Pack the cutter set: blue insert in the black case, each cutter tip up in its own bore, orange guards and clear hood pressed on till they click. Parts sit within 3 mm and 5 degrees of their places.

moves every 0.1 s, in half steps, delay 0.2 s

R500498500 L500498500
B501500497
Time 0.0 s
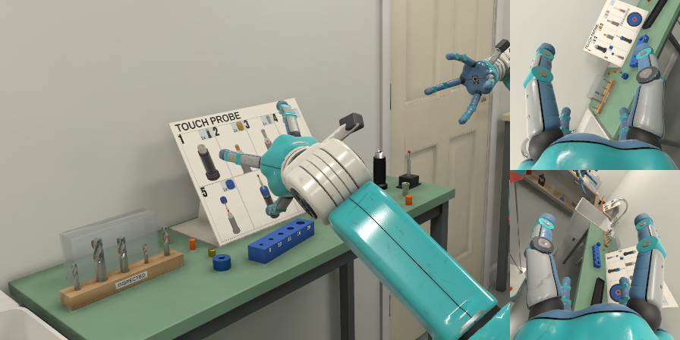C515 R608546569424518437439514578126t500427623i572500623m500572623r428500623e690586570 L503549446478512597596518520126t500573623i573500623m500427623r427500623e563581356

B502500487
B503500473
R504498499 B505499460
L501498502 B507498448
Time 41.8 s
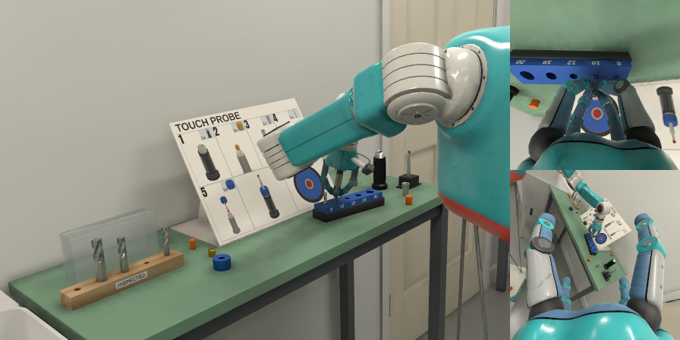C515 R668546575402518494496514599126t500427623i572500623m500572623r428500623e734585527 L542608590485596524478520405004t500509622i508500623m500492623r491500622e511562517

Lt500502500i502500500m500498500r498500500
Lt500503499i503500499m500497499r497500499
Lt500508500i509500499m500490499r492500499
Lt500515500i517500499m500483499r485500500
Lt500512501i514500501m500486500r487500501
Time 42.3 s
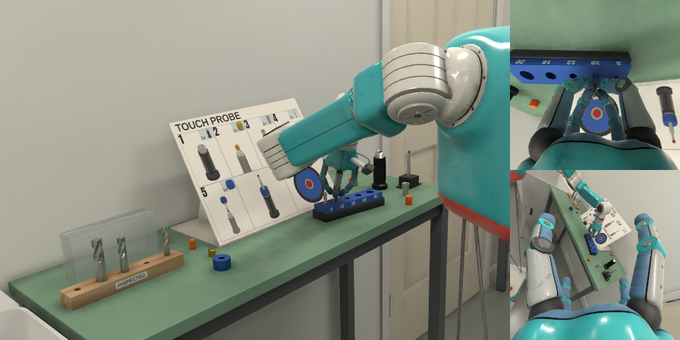C515 R668546575402518494496514599126t500427623i572500623m500572623r428500623e734585527 L542608590485596524478520405009t500512622i511500623m500489624r488500623e511562517

hold
Li504500501
Lt500501500
hold
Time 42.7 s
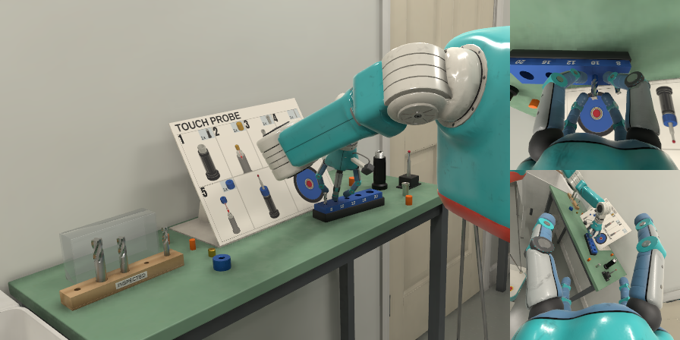C515 R668546575402518494496514599126t500427623i572500623m500572623r428500623e734585527 L542608590485596524478520405037t500525623i525500623m500475623r475500623e511562517

L502494499
L502492499
L500482497
L499468496
L492456486
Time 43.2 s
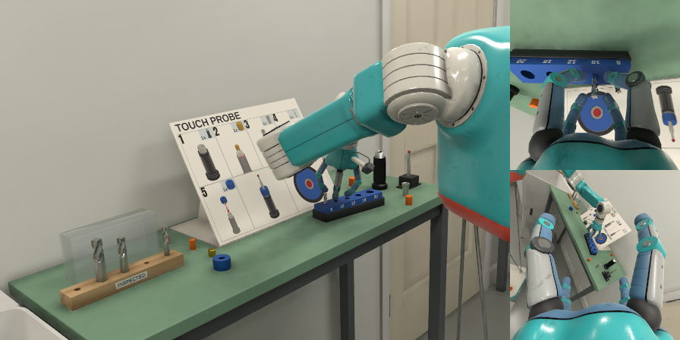C515 R668546575402518494496514599126t500427623i572500623m500572623r428500623e734585527 L542607590485596524478520405039t500526623i526500623m500474623r474500623e511562517

L479454471501500502500
L460460450
L443470428502502503500
L431478417502502503500
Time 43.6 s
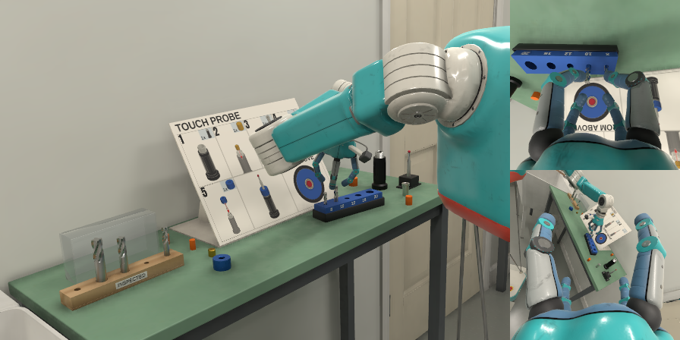C515 R668547575402518494496514599126t500427623i572500623m500572623r428500623e734585527 L539599586485596525478521405039t500526623i526500623m500474623r474500623e507559515

L427486418504502502500e429482411
L424490420504502502500
L422494421502502503500
L418496422502502503500
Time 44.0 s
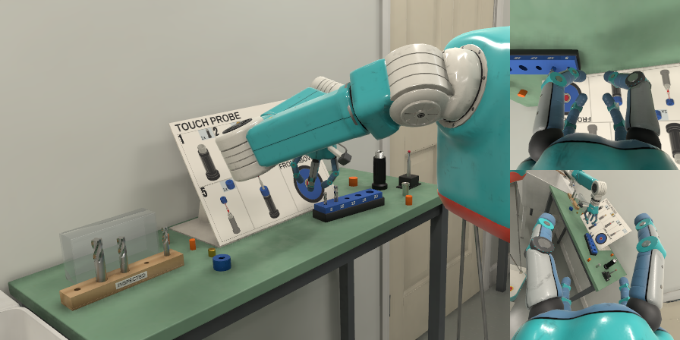C515 R668547575402518494496515599126t500427623i572500623m500572623r428500623e734585527 L524595568483595527476523406039t500526623i526500623m500474623r474500623e493556499

L416496426502502503500
L411498430502502503500
L410498436504502502500
L410498439504504502500
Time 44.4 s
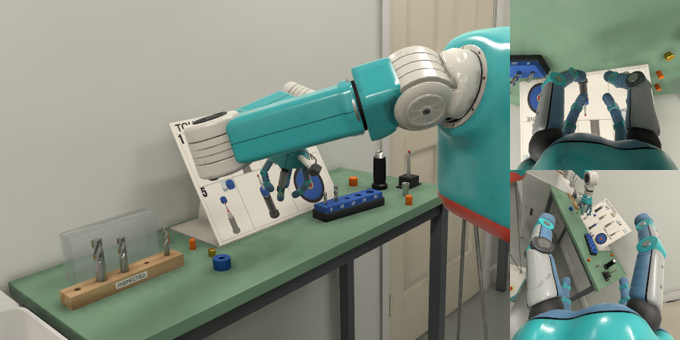C515 R668546575402518494496514599126t500427623i572500623m500572623r428500623e734585528 L506594552482594530474525407039t500526623i526500623m500474623r474500623e481549476

L406500440504504502500
L404502444502502503500
L402502448504502505500
L401502453
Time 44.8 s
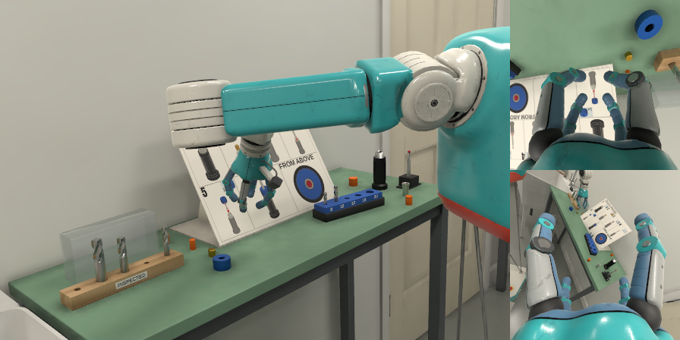C515 R668546575402518494496514599126t500427623i572500623m500572623r428500623e734585528 L486595539482593533471527408039t500526623i526500623m500474623r474500623e478533455

L398502456504502502500
L400504462504502502500
L403506468504502502500
L418506474502500503500
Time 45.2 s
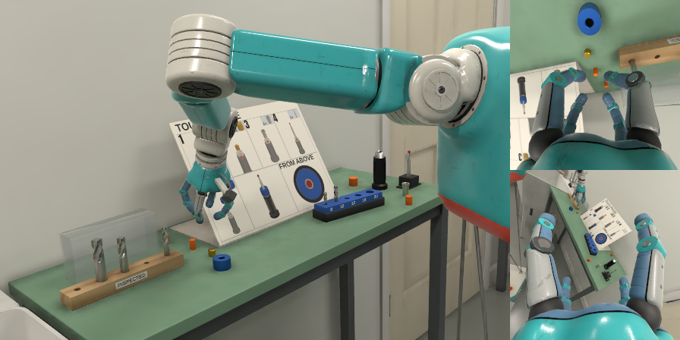C515 R668546575402518494496514599126t500427623i572500623m500572623r428500623e734585527 L464596528480591535469528409039t500526623i526500623m500474623r474500623e481513447

L442506482
L468506489501500502500
hold
L498498497
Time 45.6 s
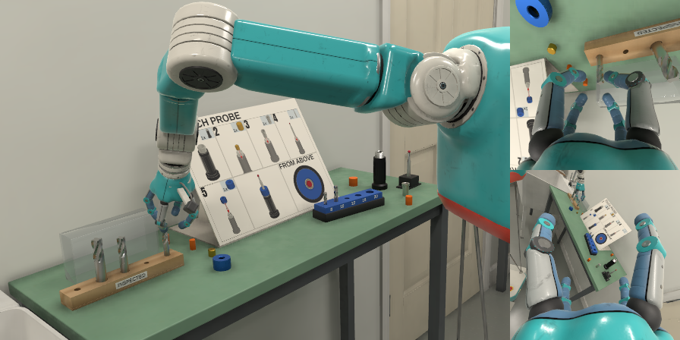C515 R668546575402518494496514599126t500427623i572500623m500572623r428500623e734586527 L449597524479591537469530410039t500526623i526500623m500474623r474500623e481509447

hold
hold
L497504500t500496500i495500500m500505500r505500500
L496512501
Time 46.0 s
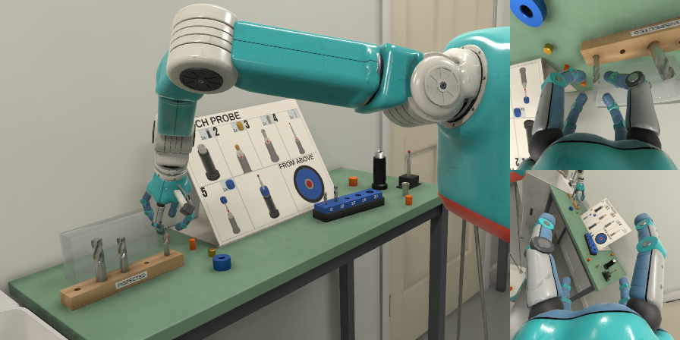C515 R668546575402518494496514599126t500427623i572500623m500572623r428500623e734585527 L448598523479590537468530410039t500526623i526500623m500474623r474500623e481510447

L494520502t500496500i494500500r505500500e493532495
L495524504t500496500i494500500m500505500r505500500
L497522505t500496500i494500500m500505500r505500500
L497518502t500496500i494500500m500505500r505500500
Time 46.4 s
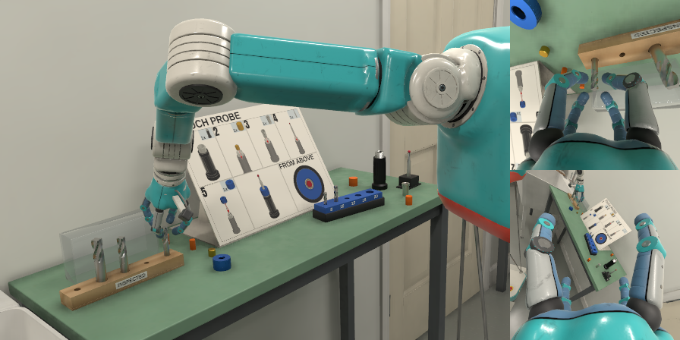C515 R668546575402518494496514599126t500427623i572500623m500572623r428500623e734585527 L447601524479590537468530410031t500522623i521500623m500478623r478500623e480514446

L498510501t500496500i494500500m500505500r506500500
L500504500t500496500i494500500m500505500r506500500
Lt500496500i494500500m500505500r506500500
Lt500496501i494500500m500505500r506500500
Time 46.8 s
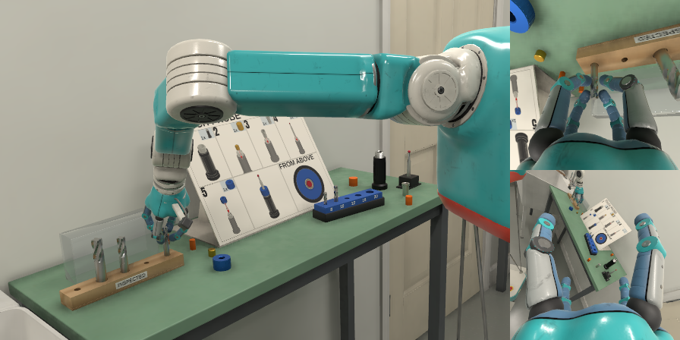C515 R668546575402518494496514599126t500427623i572500623m500572623r428500623e734585527 L447605525479590537468530410021t500517623i515500624m500483623r484500624e479521445

Lt500496500i494500499m500506499r506500499
Lt500495500i498500499m500501500r501500499
Lt500494500
Lt500495500
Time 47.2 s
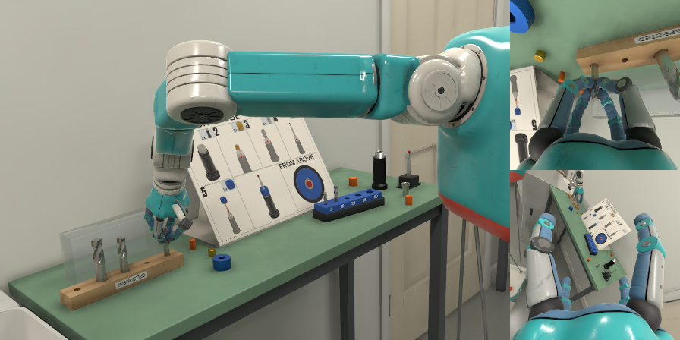C515 R668546575402518494496514599126t500427623i572500623m500572623r428500623e734585527 L447605525479590537468530410012t500512623i511500625m500487624r488500625e479521445

Lt500496497i490500495m500510495r511500495
L500494497t500487491i476500485m500525484r525500485
L500480497t500479484i466500473m500536472r535500474
L500462500501500502500t500478483i465500470m500537469r536500470
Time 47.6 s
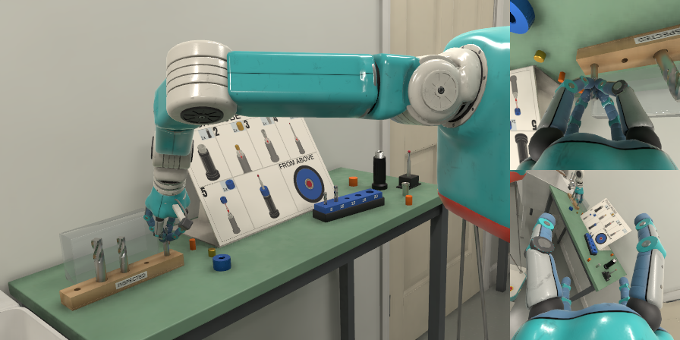C515 R668546575402518494496514599126t500427623i572500623m500572623r428500623e734585527 L447605525479591537468530410009t500509623i510500623m500486624r488500623e479521445

L502458503m500537469
L507462505t500481485r535499470
L520468515i467499471r535499470
L538474526497502500500i468499471r535499469
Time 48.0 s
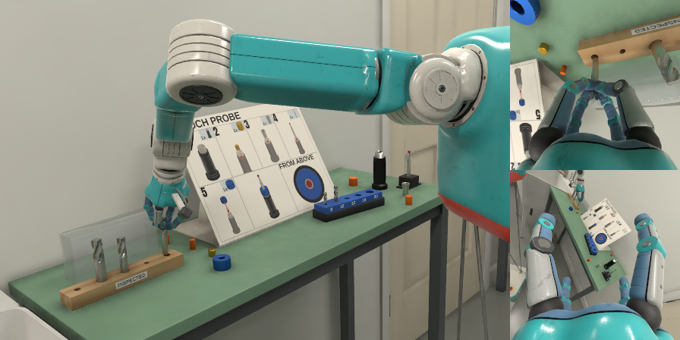C515 R668546575402518494496514599126t500427623i572500623m500572623r428500623e734585527 L447599525479590537468530410005t500506621i507500622m500487623r489500623e480515446

L558472541t500482486i468499471r535499469
L575470553499502498500i468499471m500537468r535499469
L585470558499502498500i468498471r535498470
L586472557499502498500t500482487i468498472r535498471
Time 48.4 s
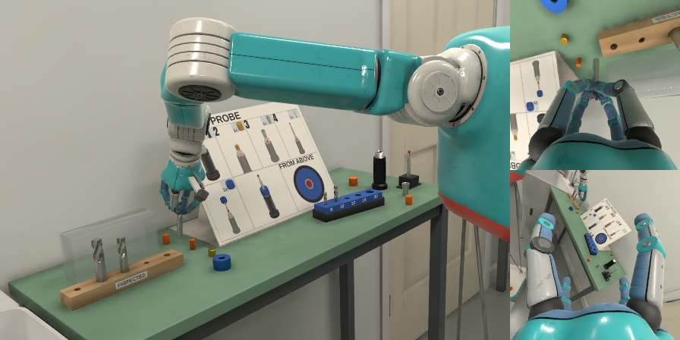C515 R668546575402518494496514599126t500427623i572500623m500572623r428500623e734585527 L457593532479591536468529410005t500505620i507500622m500487623r490500623e480514447

L587472558499502498500i468498472r535498470
L586474560497502500500i468498472r535498470
L587474558496502498500i468498472r535498470
L587474558498504497500i468497472m499537468r535497470
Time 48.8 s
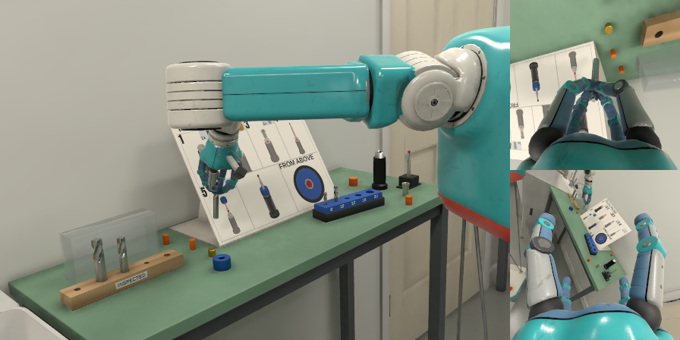C515 R668546575402518494496514599126t500427623i572500623m500572623r428500623e734585527 L475588545480591535467528410005t500506621i507500622m500487623r490500623e478526453

L587476558499504498500t500483487i468497472m499537468r535497470
L589478557497502500500i468497472m499537468r535497470
L589478557496502498500i468497472m499537467r535497470
L589480557i468497472m499537467r535497470
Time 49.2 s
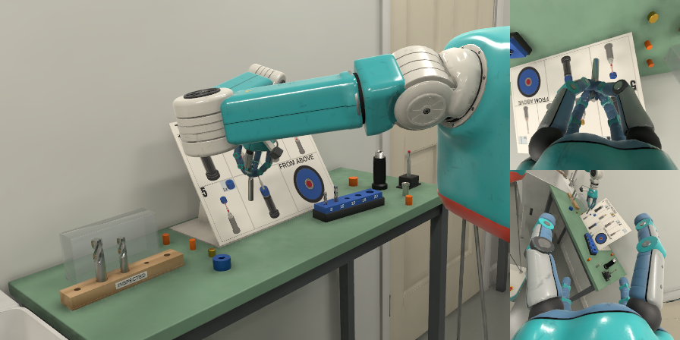C515 R668546575402518494497514599126t500427623i572500623m500572623r428500623e734585527 L494583558482592534465526410005t500506621i507500622m500487623r490500623e478538470

L588482555499504498500i468497472m499537467r535497470
L589484554497504500500t500483488i468496472m499537467r535497470
L590486556496502498500i468496472m499537467r535496470
L592490557498502497500i468496472m499537467r535496470
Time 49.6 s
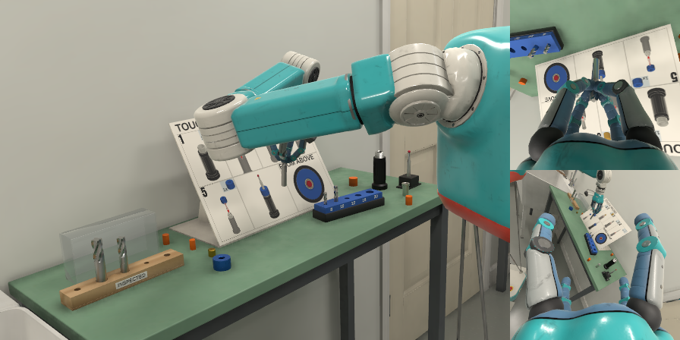C515 R668546575402518494497514599126t500427623i572500623m500572623r428500623e734585527 L513580571483593532463524410005t500506621i507500622m500487623r490500623e485545491

L592496557499502498500i468496472m499538466r535496469
L589502554499502498500t500484488i468496472m499538466r535496469
L587516551499502498500i468496472m499538466r535496469
L579532547499502498500i468496473m499537467r535496470
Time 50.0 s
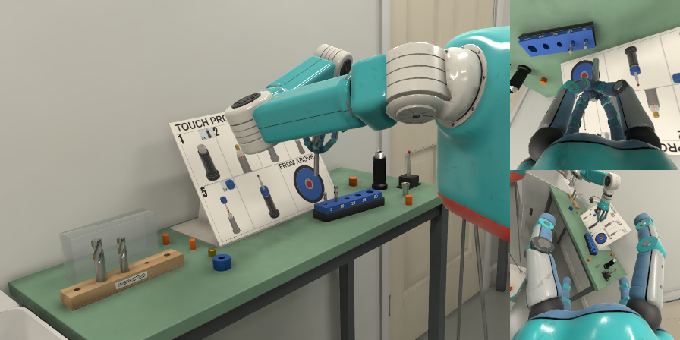C515 R668546575402518494497514599126t500427623i572500623m500572623r428500623e734585527 L533579584485594530463523410005t500506621i507500622m500487623r490500623e497547510

L560550537499502498500i468496473m499537467r535496470
L541560523t499484489i468496473m499538466r535496470
L520556509500502500500i468496473m499538466r535496470
L507538502i468495472m499538465r535496469
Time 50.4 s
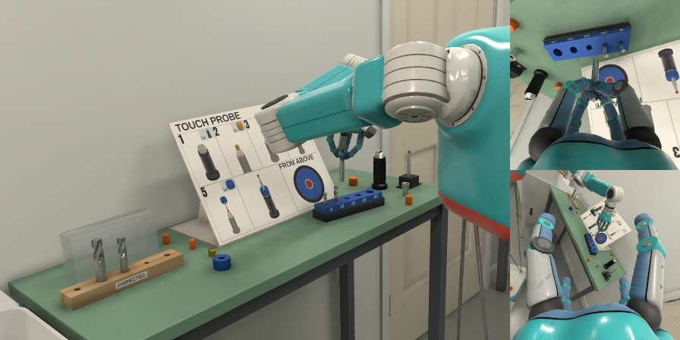C515 R668547575402518494496514599126t500427623i572500623m500572623r428500623e734585527 L548588594486595529462522410005t500506621i507500622m500487623r490500623e510550522

L502518499i468495473m499538466r535496470
L500504497t499485489i468495473m499538466r535495470
Li468495473m499538465r535495469
Li468495473m499538465r535495469
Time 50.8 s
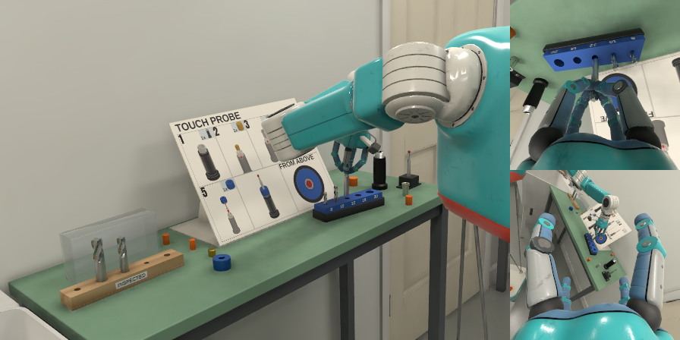C515 R668546575402518494496514599126t500427623i572500623m500572623r428500623e734585527 L550595595486595529461521411005t500506621i507500622m500487623r490500623e513555523

Li468495473m499538465r535495469
L499498496503500498500t499485490i468495473m499538466r535495470
L501500494508500497500t499485490i468495473m499538466r535495470
L501500494508500497500t499485490i468495473m499538465r535495469
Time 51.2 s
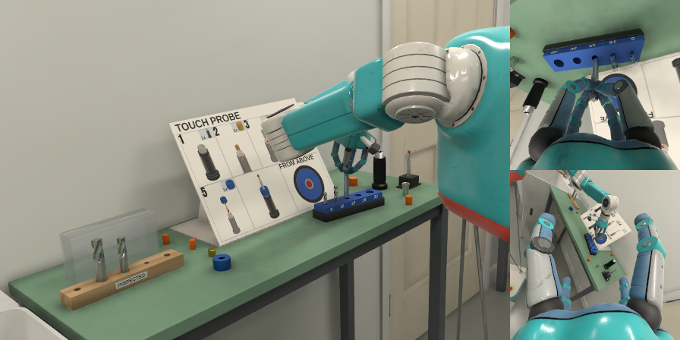C515 R668546575402518494496514599126t500427623i572500623m500572623r428500623e734585527 L550596594486595529461522411005t500506621i507500623m500487623r490500623e513555522

L502500496505500496500t499485490i468495473m499538465r535495469
L502504496t499485490i469495473m499538465r535495469
L500506497i469494473m499538465r535495469
L500504500t499486490i469494473m499538465r535495469
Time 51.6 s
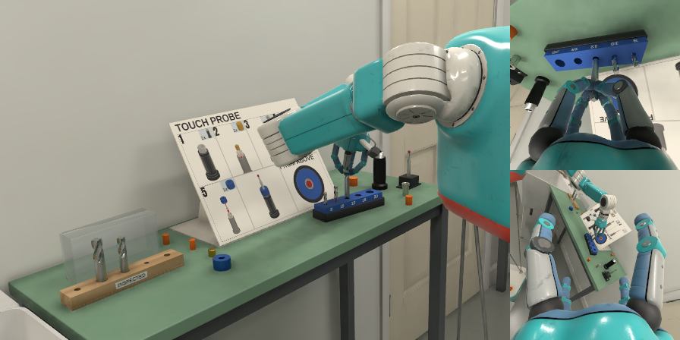C515 R668546575402518494496514599126t500427623i572500623m500572623r428500623e734585527 L550597594489594533462527412005t500506621i507500623m500487623r490500623e511556520

L500502503t499486490i469494473m499538464r535495469
L500502500t499486490i469494473m499538464r535495469
L500504497t499486491i469494474m499538465r535494470
Lt499486491i469494474m499538465r535494470
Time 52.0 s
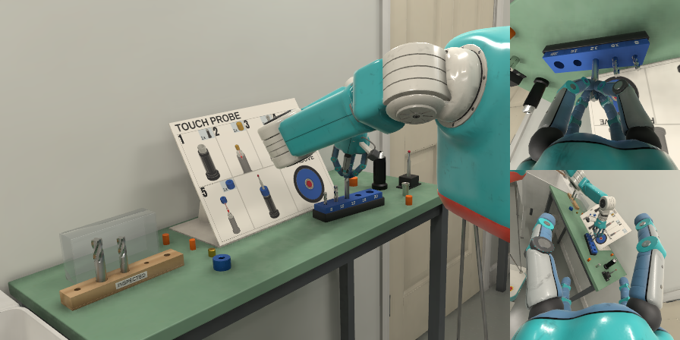C515 R668546575402518494496514599126t500427623i572500623m500572623r428500623e734585527 L550598594489594533462526412005t500506621i507500623m500488623r490500623e512557520

Lt499486491i469494474m499538464r535494469
Lt499486491i469494474m498538464r535494469
Lt499486491i469494474m498538464r535494469
L500498497t499486491i469494474m498538464r535494469
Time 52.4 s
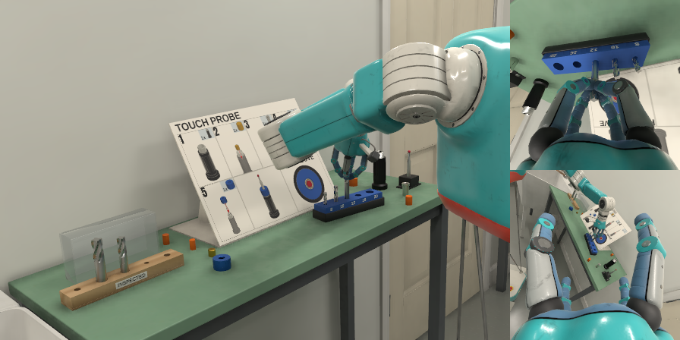C515 R668546575402518494496514599126t500427623i572500623m500572623r428500623e734585527 L550599594489594533462527412005t500506621i507500623m500488623r490500623e512558520

L502504499t499486491i469494474m498538464r535494469
L500512500t499487491i469493474m498538464r535494469
L499520498t499487491i469493474m498538464r535494469
L500524497t499487491i469493474m498538464r535494469
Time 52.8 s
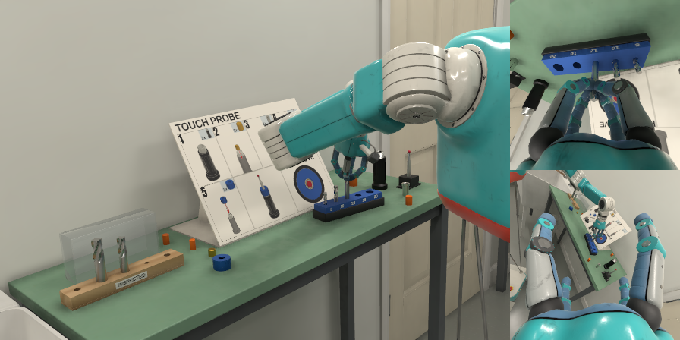C515 R668546575402518494496514599126t500427623i572500623m500572623r428500623e734585527 L550600594489594533462527412006t500506621i507500623m500488623r490500623e512558520

L500520497t499487492i469493474m498538464r535494469
L500512500t499487492i469493474m498538464r535494469
L500504500t499487492i469493475m498538464r535494469
Lt499487492i469493475m498538464r535494469
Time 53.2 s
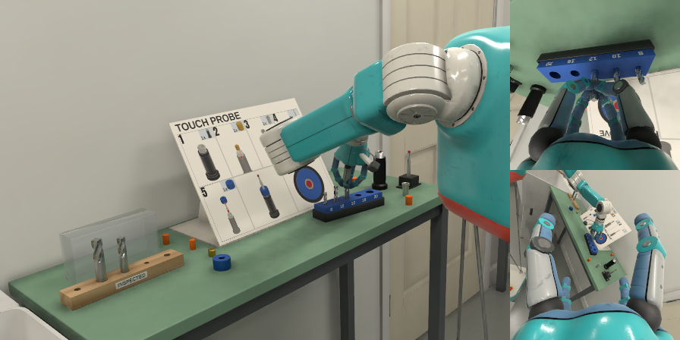C515 R668546575402518494496514599126t500427623i572500623m500572623r428500623e734585527 L549605594489594533462526412006t500506621i507500623m500488623r490500623e512560519

Lt499487492i469493474m498538463r535494469
Lt499487492i469493474m498538463r535493469
Lt499490494i475497481m498532474r530497477
Lt500497498i491498495m499513493r511498494
